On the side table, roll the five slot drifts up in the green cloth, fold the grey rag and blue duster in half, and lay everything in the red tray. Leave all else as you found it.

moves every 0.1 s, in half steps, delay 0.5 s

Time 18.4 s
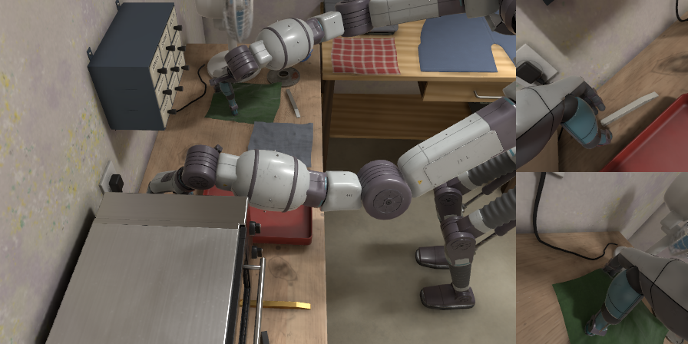C548 R459753570500600502457498590119t521489652i530630654m506630654e570698604 L429751452497600501595503468048t522476653i530408655m506408654e565717432

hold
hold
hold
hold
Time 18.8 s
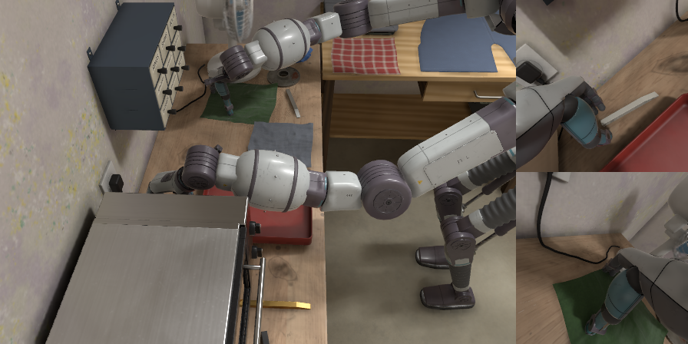C548 R456753569499600501457499590119t522490652i530630654m506630654e569698602 L429751452497600501595503468048t522476653i530408655m506408654e565717432

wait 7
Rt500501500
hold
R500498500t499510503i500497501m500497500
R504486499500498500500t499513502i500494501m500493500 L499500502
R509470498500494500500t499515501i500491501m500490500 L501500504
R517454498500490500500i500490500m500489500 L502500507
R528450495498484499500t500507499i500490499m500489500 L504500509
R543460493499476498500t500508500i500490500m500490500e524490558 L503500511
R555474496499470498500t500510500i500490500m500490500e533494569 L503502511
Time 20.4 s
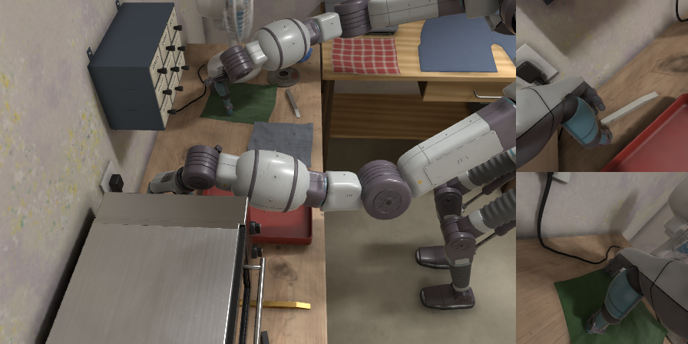C548 R456752569499600501457498590108t522498654i530626655m506627654e569697602 L429751452497600501595503468048t522476653i530408655m506408654e565717432

R561482496499466498500t500511500i500490500m500489500e540500573 L503502511
R568490496499466498500t500509500i500489500m500489500e545504572 L503502513
R572492493499466498500t500507500i500489500m500489500e547502571 L505502514
R572492493499464498500t500501500i500489500m500489500e548498567 L503500511
